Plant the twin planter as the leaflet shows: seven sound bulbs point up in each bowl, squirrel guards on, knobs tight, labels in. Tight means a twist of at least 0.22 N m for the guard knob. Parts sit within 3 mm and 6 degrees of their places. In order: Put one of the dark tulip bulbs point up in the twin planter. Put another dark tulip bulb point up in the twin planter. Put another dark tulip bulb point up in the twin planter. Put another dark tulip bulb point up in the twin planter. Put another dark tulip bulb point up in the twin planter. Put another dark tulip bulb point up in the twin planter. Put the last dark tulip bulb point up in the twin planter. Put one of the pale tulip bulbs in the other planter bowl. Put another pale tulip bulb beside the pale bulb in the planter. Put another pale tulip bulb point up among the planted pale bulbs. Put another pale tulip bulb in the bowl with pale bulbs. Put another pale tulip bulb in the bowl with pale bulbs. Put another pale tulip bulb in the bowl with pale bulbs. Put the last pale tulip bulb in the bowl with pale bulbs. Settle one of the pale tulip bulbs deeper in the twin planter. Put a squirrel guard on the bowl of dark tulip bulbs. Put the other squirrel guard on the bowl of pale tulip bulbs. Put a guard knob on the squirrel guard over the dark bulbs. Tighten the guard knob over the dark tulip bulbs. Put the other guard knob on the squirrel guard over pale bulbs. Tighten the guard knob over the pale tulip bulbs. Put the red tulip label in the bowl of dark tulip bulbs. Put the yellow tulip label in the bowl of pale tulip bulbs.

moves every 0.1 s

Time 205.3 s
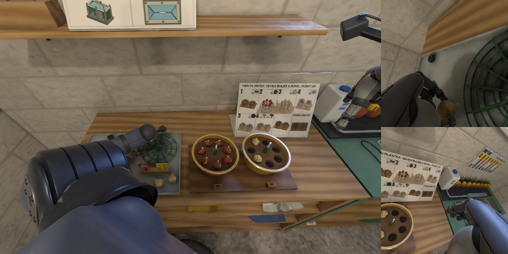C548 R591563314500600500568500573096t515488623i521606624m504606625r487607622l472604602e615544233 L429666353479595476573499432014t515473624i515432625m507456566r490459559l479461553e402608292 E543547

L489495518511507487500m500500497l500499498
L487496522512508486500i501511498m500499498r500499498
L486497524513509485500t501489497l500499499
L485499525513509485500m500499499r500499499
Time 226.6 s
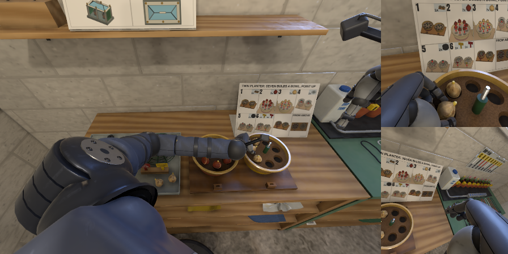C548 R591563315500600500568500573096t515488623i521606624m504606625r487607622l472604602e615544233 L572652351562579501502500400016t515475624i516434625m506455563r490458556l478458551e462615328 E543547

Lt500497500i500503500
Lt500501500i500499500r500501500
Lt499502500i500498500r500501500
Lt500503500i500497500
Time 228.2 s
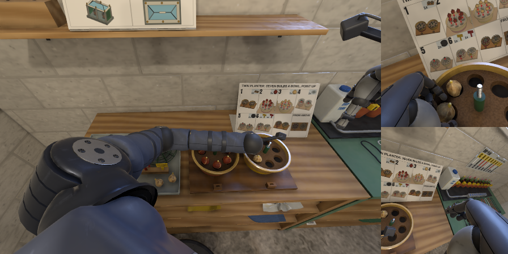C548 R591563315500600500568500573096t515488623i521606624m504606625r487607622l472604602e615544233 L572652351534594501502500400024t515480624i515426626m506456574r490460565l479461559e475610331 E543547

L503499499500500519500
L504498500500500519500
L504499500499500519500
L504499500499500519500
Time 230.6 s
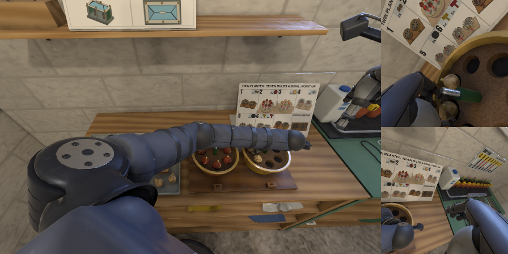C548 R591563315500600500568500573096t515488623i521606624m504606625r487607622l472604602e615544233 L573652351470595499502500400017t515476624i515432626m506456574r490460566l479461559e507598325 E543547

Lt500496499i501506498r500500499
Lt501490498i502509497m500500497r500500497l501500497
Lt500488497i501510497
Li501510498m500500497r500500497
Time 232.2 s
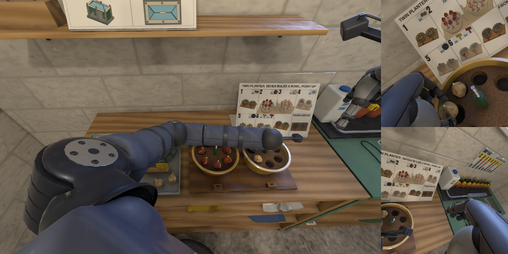C548 R591563315500600500568500573096t515488623i521606624m504606625r487607622l472604602e615544233 L572646351514599505498505400016t515475624i516434625m506455563r490459557l478459551e484605332 E543547

L496504499502502481500
L497506499502502484500
L498505499501501489500
L499502499
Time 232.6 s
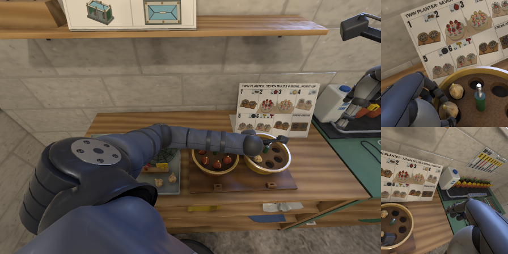C548 R591563315500600500568500573096t515488623i521606624m504606625r487607622l472604602e615544233 L571648350537593507497509400016t515475624i516434625m506455563r490458556l478459551e473609333 E543547

hold
hold
hold
hold
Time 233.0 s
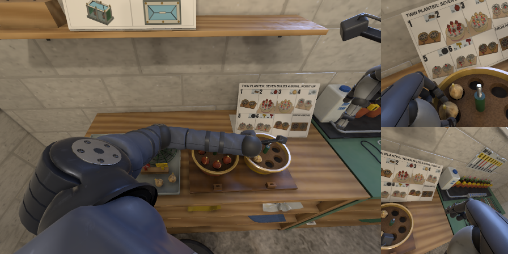C548 R591563315500600500568500573096t515488623i521606624m504606625r487607622l472604602e615544233 L571648350537592507497509400016t515475624i516434625m506455563r490458556l478459551e472609333 E543547

L500505501498500500500
L501509502495500501500
L501510502
L501509501t502489498i501510498r500499500
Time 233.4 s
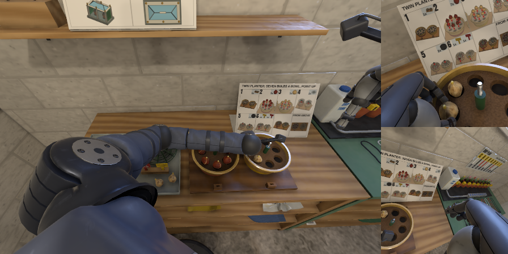C548 R591563315500600500568500573096t515488623i521606624m504606625r487607622l472604602e615544233 L572651351537593503497504400016t515475624i516434625m506455563r490458556l478459551e472609332 E543547

hold
L500502500
hold
hold
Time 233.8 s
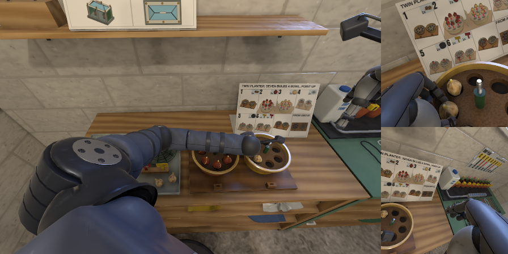C548 R591563315500600500568500573096t515488623i521606624m504606625r487607622l472604602e616544233 L572652351537593503497504400015t516475624i515433626m506455563r490457556l478459551e473610332 E543547

Lt501492498i501508498
Lt500497499i500503499
Lt500501500i500499500
Lt500502500i500498500
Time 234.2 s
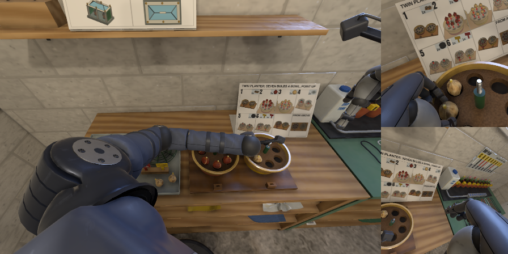C548 R591563315500600500568500573096t515488623i521606624m504606625r487607622l472604602e615544233 L572652351537593503497504400017t516476624i515433625m506455563r490457556l478459551e472610332 E543547

Lt500503500i500497500
Lt500504500i500496500
Lt499506500i500495500m500501505r500502503l501502502
Lt499506501m500501506r500503504l501502505
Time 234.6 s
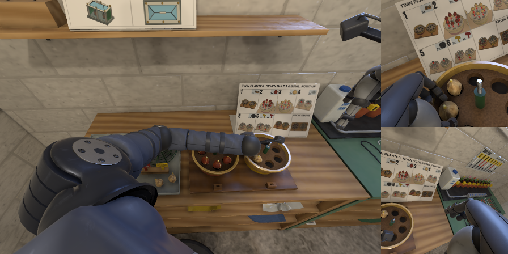C548 R591563315500600500568500573096t515488623i521606624m504606625r487607622l472604602e615544233 L572652351537593503497504400021t516478624i515428626m506455564r490458557l478459551e472610332 E543547

Lt498506501m500500506r500500505l500501504
Lt498505501m500500506r500501503l500501506
L500499499t498505500m500500505r500500502
L500489499m500501504r500500502
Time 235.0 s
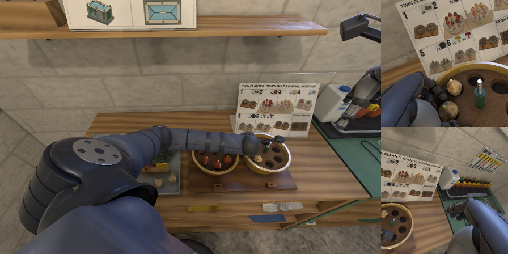C548 R591563315500600500568500573096t515488623i521606624m504606625r487607622l472604602e615544233 L572652351537593503497504400026t516482625i515426626m506456572r490459562l478461558e472610332 E543547

L498478501500499501500t498503500m500500502r500500502l501500502e501491507
L490471506497496501500t500498500r500500502e498487510
L478471511493491502500t501496500r500500502
L464477517491487502500r500500502
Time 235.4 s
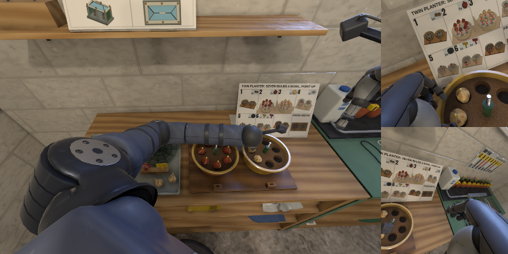C548 R591563315500600500568500573096t515488623i521606624m504606625r487607622l472604602e615544233 L567642353535594501504499400027t515482625i515426626m506456574r490459564l479461560e471606335 E543547

L452485521490484502500
L445493523489483502500t500499500e464492507
L442498523489482502500e461490506
L441503521490482503500e461491502
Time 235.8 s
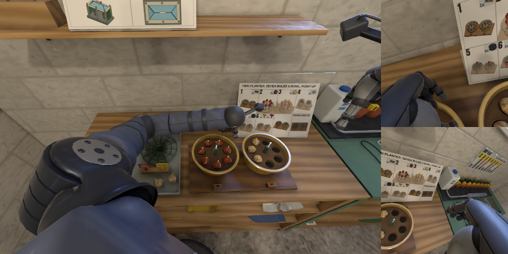C548 R591563314500600500568500573096t515488623i521606624m504606625r487607622l472604602e615544233 L545638362533594495528485405025t515480624i515426626m506456574r490459566l479461560e456602338 E543547

L441506520491482503500e462491499
L442509518491482504500e462490498
L441510516491482505500
L441511515491482505500
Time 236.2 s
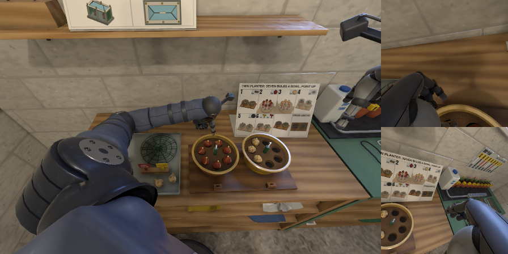C548 R591563315500600500568500573096t515488623i521606624m504606625r487607622l472604602e615544233 L519641370530595490553475419025t515480624i515426626m506456574r490459566l479461560e440598337 E543547

L441511514492483505500
L441512512492483506500
L441512510491484507500
L440513508491484508500
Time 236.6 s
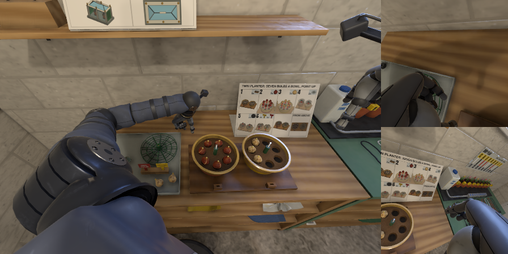C548 R591563315500600500568500573096t515488623i521606624m504606625r487607622l472604602e615544233 L494646375526596485574471439025t515480624i515426626m506456574r490459566l479461560e426592334 E543547

L440513506491484508500e476480496
L441513505491485509500
L440512504491486509500
L440511501491487509500
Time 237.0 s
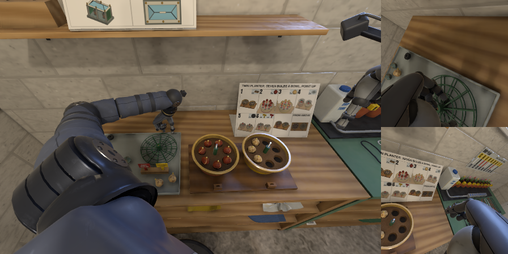C548 R591563314500600500568500573096t515488623i521606624m504606625r487607622l472604602e615544233 L468652377518596477589474461025t515480624i515426626m506456574r490459566l479461560e416584332 E543547

L440511500491488510500
L440510498490489511500
L440510496490489511500
L440509494490490512500
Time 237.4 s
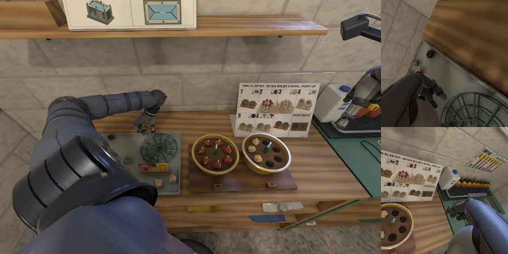C548 R591563315500600500568500573096t515488623i521606624m504606625r487607622l472604602e615544233 L441656376509594466597484481025t515480624i515426626m506456574r490459566l479461560e411579331 E543547

L440507493489491512500
L441506491489493512500
L441505489489494512500
L441504487489495513500
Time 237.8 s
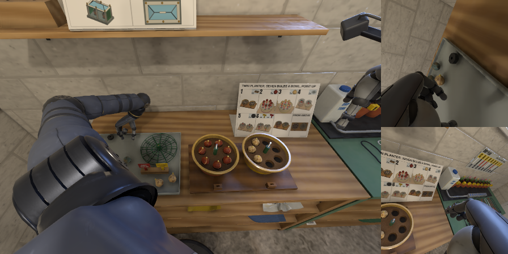C548 R591563315500600500568500573096t515488623i521606624m504606625r487607622l472604602e615544233 L415659371498587452600499494025t515480624i515426626m506456574r490459566l479461560e410578329 E543547

L443503487490496513500
L448503486490497513500
L455503486491497512500
L465506488492497510500
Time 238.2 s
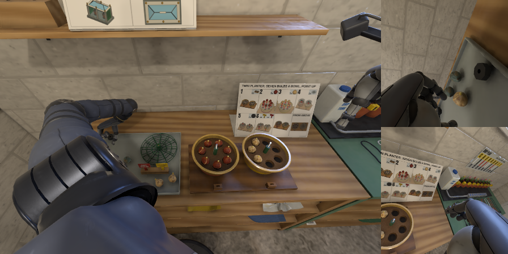C548 R591563315500600500568500573096t515488623i521606624m504606625r487607622l472604602e615544233 L392660365486578439599516498025t515480624i515426626m506456574r490459566l479461560e410581329 E543547

L474507491494497508500
L487505495496499505500
hold
hold
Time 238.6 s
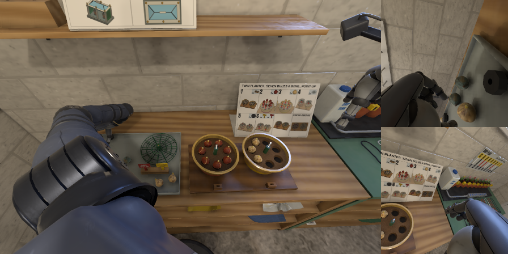C548 R591563314500600500568500573096t515488623i521606624m504606625r487607622l472604602e615544233 L385662362482572433597524499025t515480624i515426626m506456574r490459566l479461560e412585328 E543547

hold
L500500500
L500502500t500504500i500496500
L501510499
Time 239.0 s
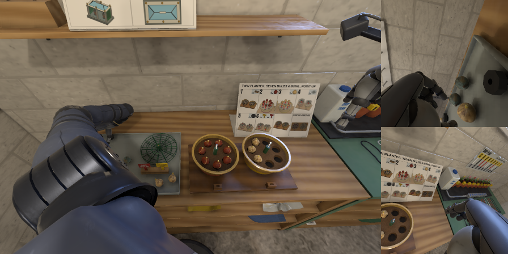C548 R591563315500600500568500573096t515488623i521606624m504606625r487607622l472604602e615544233 L385662362482572434597524499026t515481624i515425626m506456574r490459566l479461560e413586329 E543547

L501518497501501500500t500504500
L501521497
L500518499
L500511500
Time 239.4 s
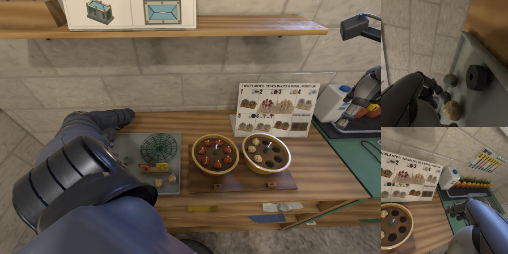C548 R591563315500600500568500573096t515488623i521606624m504606625r487607622l472604602e615544233 L385670362481573434597524499031t515485624i515422626m506456574r490459566l479461560e416592328 E543547

hold
L500500500
hold
Lt500495500i500504500
Lt500494500i500505500
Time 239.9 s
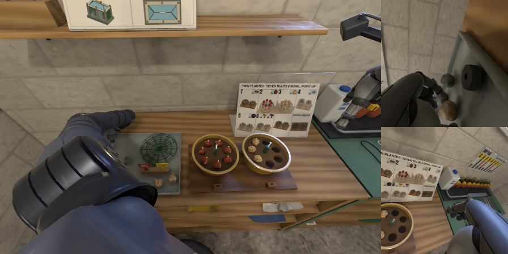C548 R591563315500600500568500573096t515488623i521606624m504606625r487607622l472604602e615544233 L385671362481573434597524499030t515484624i515423626m506456574r490459566l479461560e417593328 E543547

Lt500494500i500505500
Lt500495500i500505500
Lt500496500i500505500
Lt500496500i500505500
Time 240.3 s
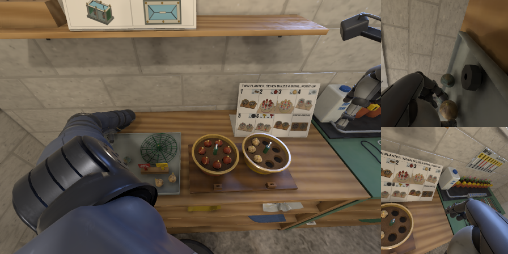C548 R591563315500600500568500573096t515488623i521606624m504606625r487607622l472604602e615544233 L385671362481573434597524499019t515477625i515430626m506456574r490459566l479461560e417593328 E543547

Lt500496500i500506500
Lt500498499i500503499
Lt500494498i500507498m500500498r500500499l500499498
Lt501489497i501510497m500500497r500500497l500500497
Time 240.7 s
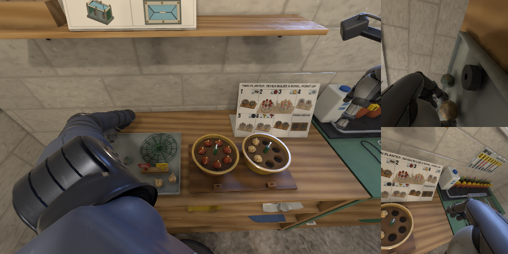C548 R591563315500600500568500573096t515488623i521606624m504606625r487607622l472604602e615544233 L385671362481573434597524499017t515476624i515432625m507456573r490459565l479461559e417593328 E543547

Lt501488497i501510497m500500497l501500497
Li502511498m500500497r500500497l501500497
L500498500m500500497r500500497
L501489500500501500500m500500497l500500498
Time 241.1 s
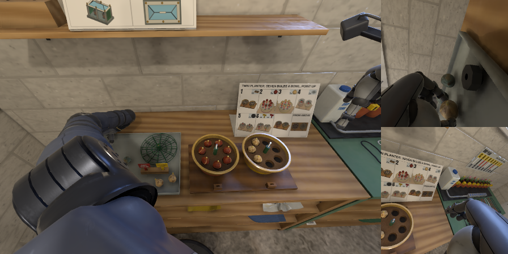C548 R591563314500600500568500573096t515488623i521606624m504606625r487607622l472604602e615544233 L385670362481573434597524498016t515475624i516432626m507456569r490459561l479461555e417592328 E543547

L503480501501502500500i501511497m500500497r500500497l500500498
L513477506505506499500
L526479510508510497500m500500497r500499497l500499498
L540477513509514497500
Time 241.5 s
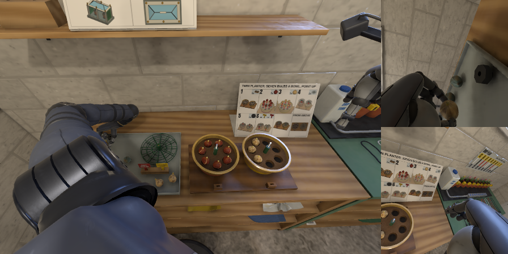C548 R591563315500600500568500573096t515488623i521606624m504606625r487607622l472604602e616544233 L393661365476579443597522489016t515475624i515433625m507456566r490459558l479460553e410582328 E543547

L551474514509516497500m500500497l500499498
L557474513510517497500m500499498r499499499l500499499
L558475510511518497500
L558476507511518497500
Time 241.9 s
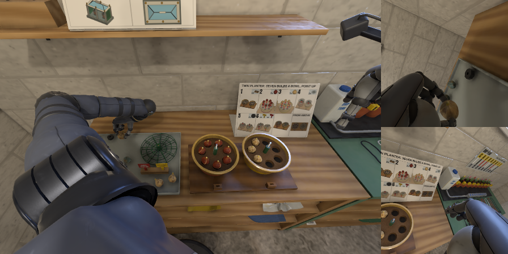C548 R591563315500600500568500573096t515488623i521606624m504606625r487607622l472604602e615544233 L416650371466587464592522467017t515475624i515433625m507455563r490458557l478459552e408574329 E543547

L558477504511518496500r500499499l500499499e504498504
L559478501511518495500e505501504
L559479499512519495500
L557482496512518495500e508508505
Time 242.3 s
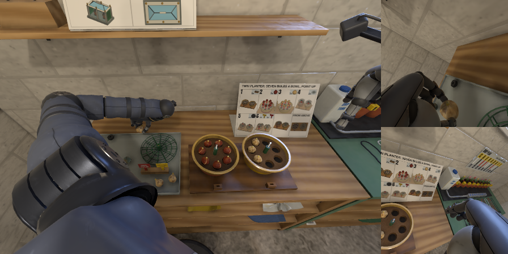C548 R591563315500600500568500573096t515488623i521606624m504606625r487607622l472604602e615544233 L442641372466593490581524447017t515475624i515433625m507455563r490457556l478458551e410575331 E543547

L555483494511518494500e512502509
L555484492511518493500e515496513
L555485491511518493500e518495515
L556486488511519492500e520497515
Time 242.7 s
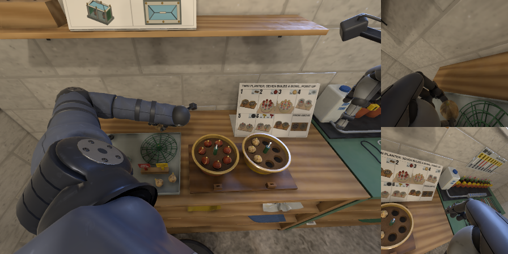C548 R591563315500600500568500573096t515488623i521606624m504606625r487607622l472604602e615544233 L466635370475596514567527431017t515475624i515433625m507455563r490457556l478458551e417575336 E543547

L557486487510519491500e522499514
L557487485510518490500e525502514
L557488484510518490500e526506513
L557489483509518489500e527511510
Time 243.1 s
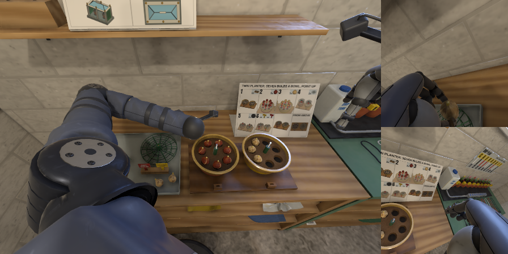C548 R591563315500600500568500573096t515488623i521606624m504606625r487607622l472604602e615544233 L491629364496594533550530419017t515475624i515433625m507455563r490457556l478458551e427576342 E543547

L557490482508518489500e528514508
L557491481507517489500e530515507
L557493480506515489500e533516506
L557494480505514489500e536516504
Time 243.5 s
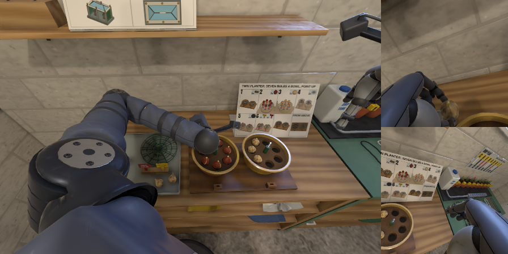C548 R591563315500600500568500573096t515488623i521606624m504606625r487607622l472604602e615544233 L517626356519590540535532412017t515475624i515433625m507455563r490457556l478458551e441582345 E543547

L556495480505513489500e537515503
L556496479504511489500e541515501
L557497479502509491500e545515498
L558499480501505493500t500489498e551515495
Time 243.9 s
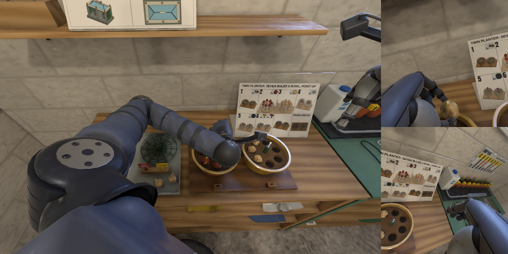C548 R591563315500600500568500573096t515488623i521606624m504606625r487607622l472604602e615544233 L542624347537584540526532409017t515475624i515433625m507455563r490457556l478458551e459589345 E543547

L559501480500502494500e556514491
L559503480498499495500e557514486
L559504482497497495500e556513481
L559508484495496494500e554511477
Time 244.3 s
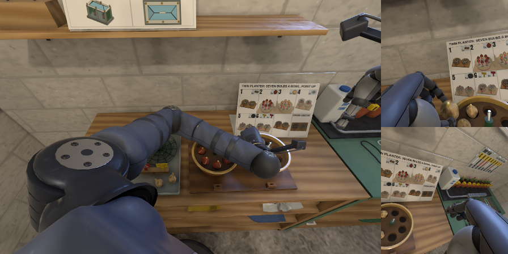C548 R591563315500600500568500573096t515488623i521606624m504606625r487607622l472604602e615544233 L568625339543582539531527409017t515476624i515433625m507455563r490457556l478458551e483595340 E543547

L558512486494494494500e551510473
L556518491491491493500e547510469
L552525496489489493500e541510467
L541532501490490494500e532509470
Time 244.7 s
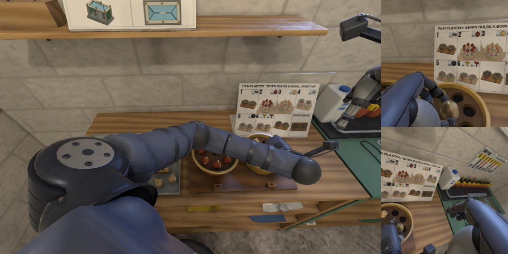C548 R591563315500600500568500573096t515488623i521606624m504606625r487607622l472604602e615544233 L591634336545582534545511411017t515475624i515433625m507455563r490457556l478458551e504599327 E543547

L529536504491491494500e522509475
L516534505494494496500
L506528504496497498500
L501517502
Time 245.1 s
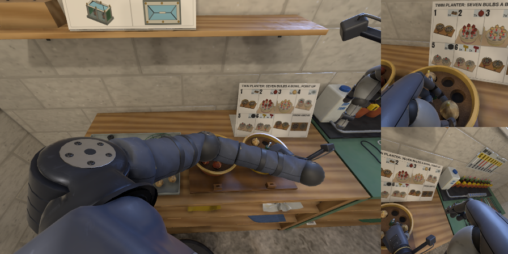C548 R591563315500600500568500573096t515488623i521606624m504606625r487607622l472604602e615544233 L598647337546583530552502415017t515475624i515433625m507455563r490457556l478458551e511603318 E543547

L500506501500499499500
hold
hold
L499503501499496499500
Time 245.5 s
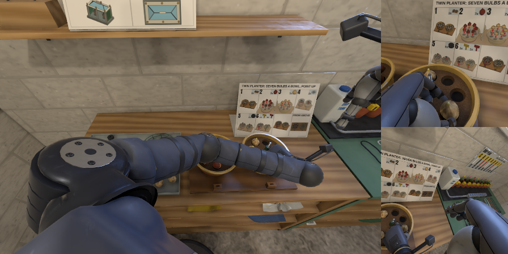C548 R591563315500600500568500573096t515488623i521606624m504606625r487607622l472604602e615544233 L598648338547583531553502415017t515475624i515433625m507455563r490457556l478458551e511603317 E543547

L498505501498492499500
L499506500498490499500
L500506499498490499500e510496492
L500508500499493499500e508494496
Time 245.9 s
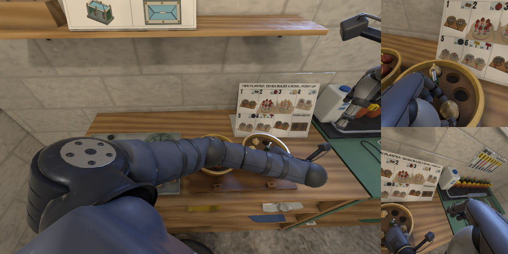C548 R591563315500600500568500573096t515488623i521606624m504606625r487607622l472604602e615544233 L598651338544583535564498423017t515475624i515433625m507455563r490457556l478458551e515603313 E543547

L500508500e503496499
L499505500e500499501
L499501500
hold
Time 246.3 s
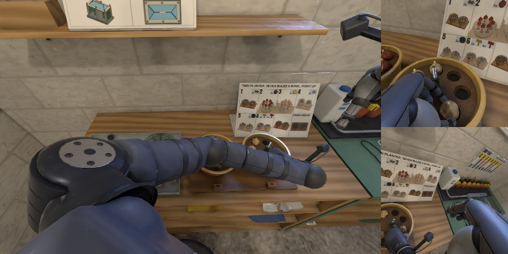C548 R591563315500600500568500573096t515488623i521606624m504606625r487607622l472604602e615544233 L598652338544583536565498424017t515476624i515433625m507455563r490457556l478458551e516602313 E543547

hold
Lt500491498i501507498
Lt500497500i500503500
Lt500501500i500499500
Lt500502500i500498500
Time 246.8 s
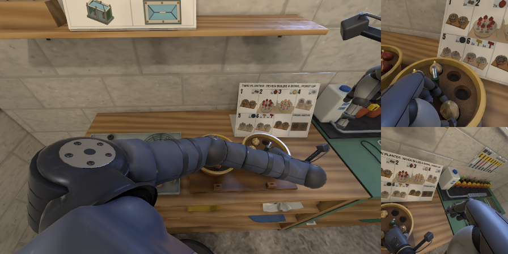C548 R591563315500600500568500573096t515488623i521606624m504606625r487607622l472604602e615544233 L598652338544583536565498424019t515477624i515432625m507455563r490457556l478458551e516602313 E543547

Lt500503500i500497500
Lt500503500i500497500
Lt500503500i500497500
Lt500503500i500497500
L500498500
L500489500i500498500e500493506
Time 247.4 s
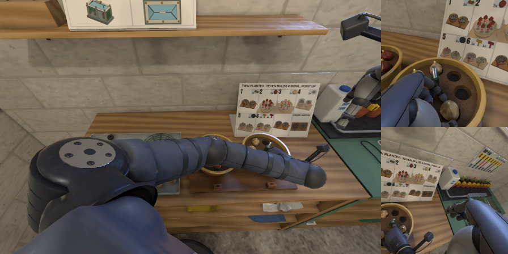C548 R591563315500600500568500573096t515488623i521606624m504606625r487607622l472604602e615544233 L598652338543583536565498424025t515481624i515428625m507455563r490457556l478458551e516602313 E543547

L500478500500501499500t500499500m500501503r500501502l500501501e498489511
L497475498502506498500m500501506r500503503l501503503e490493517
L493478496504511497500m500500506r500502506l500501504e481498522
L487485494506516494500m500500506r500501504l500501503e470503526
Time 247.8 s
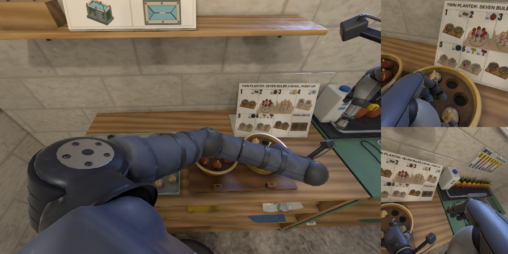C548 R591563315500600500568500573096t515488623i521606624m504606625r487607622l472604602e615544233 L596643337549580534558499419024t515480624i515427625m507456568r490460559l478460554e511599320 E543547

L484491491506519491500m500500505r500500503l501500505
L480498488506521489500r500500502e453514522
L478501487507523489500m499500502r500500502l501500504e447519516
L476503486507524489500r500500502l500500502e444516514
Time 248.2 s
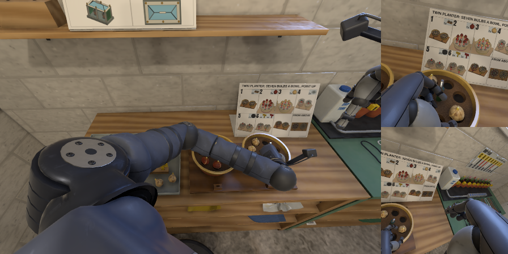C548 R591563314500600500568500573096t515488623i521606624m504606625r487607622l472604602e615544233 L589641332568569523531501405024t515480624i515427625m506456573r490460563l479461558e492604330 E543547

L476503486507524489500m500500501r500500502e443512512
L475504486507524490500r500500502e444505511
L473505486507525491500e443501509
L471505486506525491500e442498506
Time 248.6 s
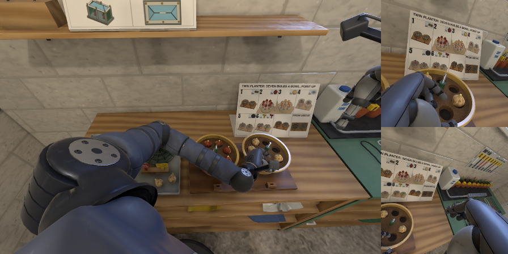C548 R591563315500600500568500573096t515488623i521606624m504606625r487607622l472604602e615544233 L579642325582557502496510401024t515480624i515426625m506456574r490460566l479461560e468607335 E543547

L470505485506525492500e442496502
L467505485507526494500e442494498
L465505486507526495500e442493494
L462504486507526497500e444492489
